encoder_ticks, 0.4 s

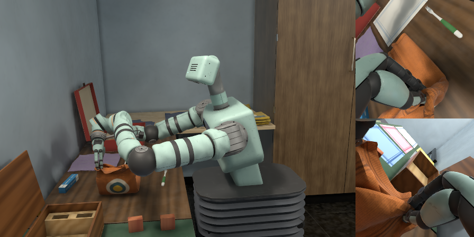R joints 77 25 -28 71 116 -94 -16, 593 26 146, -1 25 -97, -1 97 25, 0, tips 11 31 105, 18 42 105, 4 44 107. L joints 90 44 -56 103 122 -97 16, 477 22 145, -1 24 -97, 0 97 24, 0, tips 12 -31 105, 18 -42 105, 5 -41 105. Torso joints 147. Base. Camera 331 1269 625, -5 -97 -23, -100 6 -3
2929,2328,1728,2860,3367,979,1868,0,11,31,105,18,42,105,4,44,107,3077,2547,1406,3217,3436,950,2232,0,12,-31,105,18,-42,105,5,-41,105,147,0,0,2048

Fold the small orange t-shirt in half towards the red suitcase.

2928,2331,1729,2861,3371,977,1867,0,17,66,85,15,20,93,4,30,98,3080,2544,1404,3217,3434,950,2235,0,17,-67,86,15,-18,93,4,-32,99,147,0,0,2048
